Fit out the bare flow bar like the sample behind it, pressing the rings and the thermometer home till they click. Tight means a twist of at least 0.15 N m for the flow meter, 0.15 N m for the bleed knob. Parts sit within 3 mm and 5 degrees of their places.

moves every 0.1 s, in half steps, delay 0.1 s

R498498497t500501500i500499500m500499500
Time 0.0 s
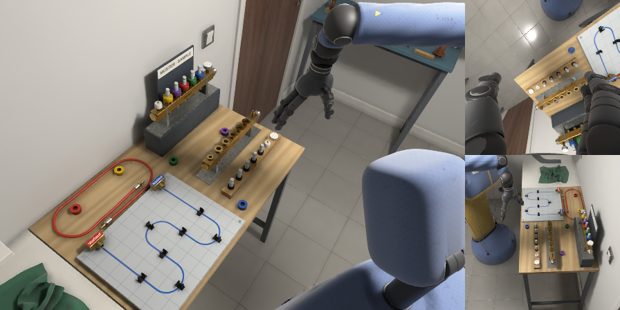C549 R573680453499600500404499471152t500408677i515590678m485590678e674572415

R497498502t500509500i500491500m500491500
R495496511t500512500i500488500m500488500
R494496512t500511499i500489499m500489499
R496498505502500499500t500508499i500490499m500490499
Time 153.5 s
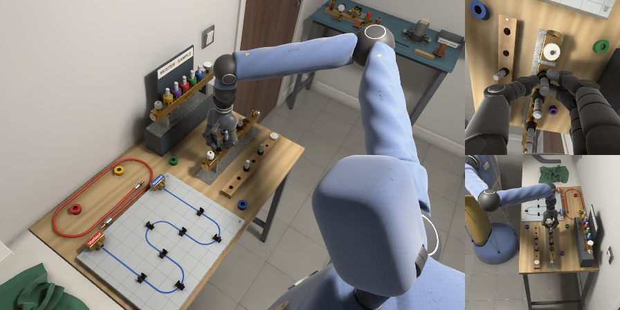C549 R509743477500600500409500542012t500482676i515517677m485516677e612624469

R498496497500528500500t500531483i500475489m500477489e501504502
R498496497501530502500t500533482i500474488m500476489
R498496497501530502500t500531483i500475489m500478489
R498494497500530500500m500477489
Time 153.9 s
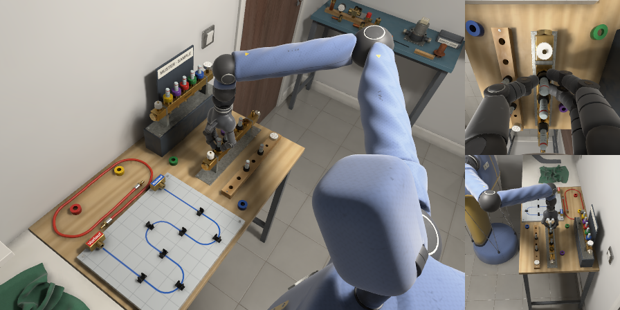C549 R509743477500600500422500563012t500482676i515517677m485516677e612625470

R496496498502528499500t500532482i500474488m500476488
R496496498502528499500
R496494498501530502500t500533482e500504500
R496494498501530502500
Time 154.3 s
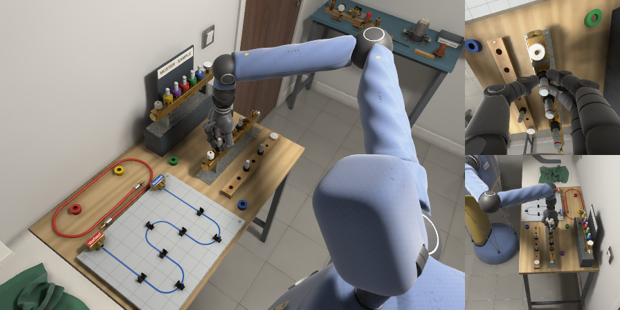C549 R509743477501600500438500578012t500482676i515516677m485516677e611626470

R498494497500522500500
R496494498500514500500
R496496498502510499500
R496494498503510500500
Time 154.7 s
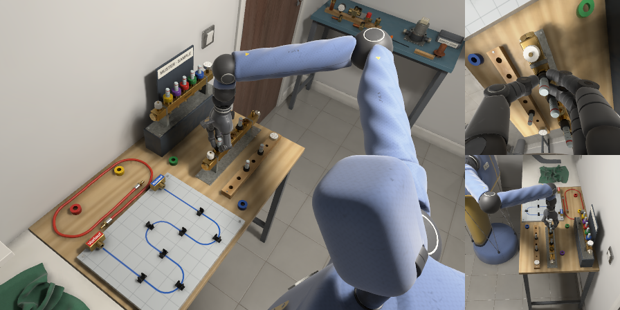C549 R509743477500600499452501588012t500482676i515516677m485516677e612627470

R496494498501512502500
R500498497500496500500
hold
hold
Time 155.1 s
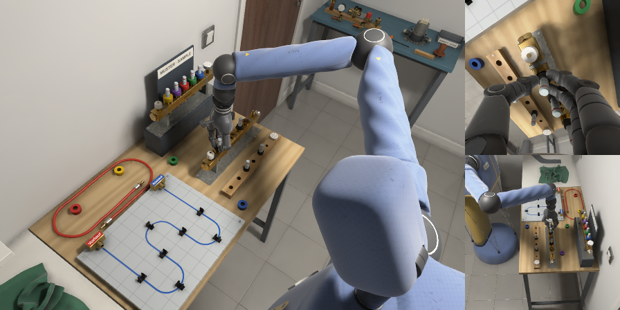C549 R509743477500600500456500590012t500482676i515516677m485516677e612627470

hold
hold
R498496497500508500500
R498496497500514500500
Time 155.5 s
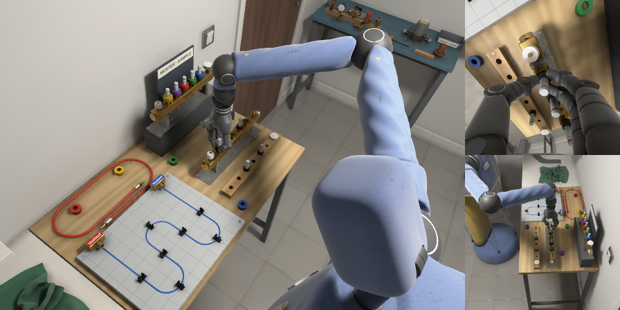C549 R509743477500600500454500589012t500482676i515516677m485516677e612627470

R498496497500510500500
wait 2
Rt500517493i500487495m500487495
R500494497t500499500i500499500m500499500
Rt500499500i500501500m500501500
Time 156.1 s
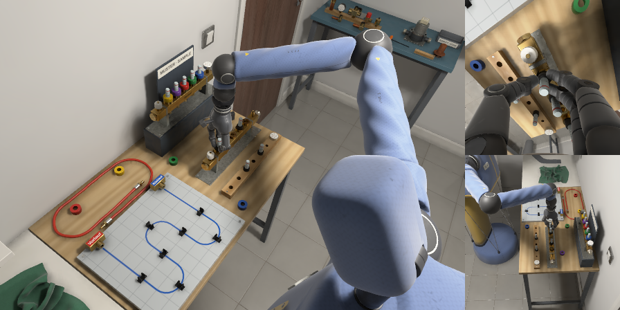C549 R509743477500600499459501591013t500482676i515517677m485517677e612628470

R500490497t500498500i500502500m500502500
R500480497t500497499i500504499m500503499
R500468497t500493500i500508500m500507500e499482496
R500458497m500507500e499464491
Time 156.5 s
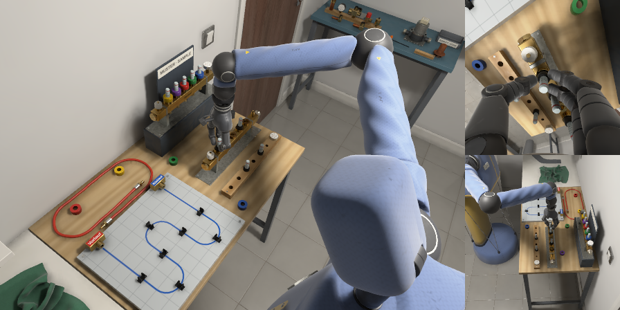C549 R509741477500600499459501591019t500478676i515520677m485520677e612627470

R504448495502496499500e499454488
R516452491500482500500e516460488
R530462490500462500500t500499500
R537480490500436500500i500501500
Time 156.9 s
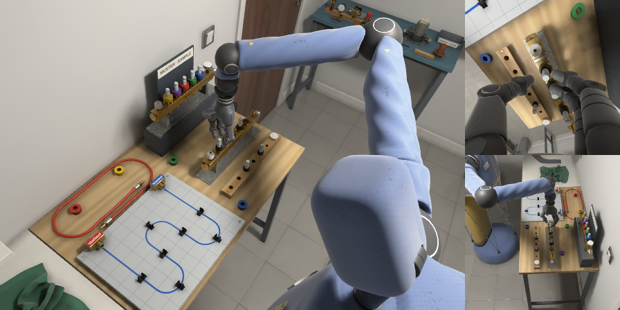C549 R511731476500600500451500587031t500473676i515526678m485526677e614617467

R535496490499414498500e528494494
R530504490499404498500e521494495
R529504489499402498500e524496495
R529506489499404498500e526500496
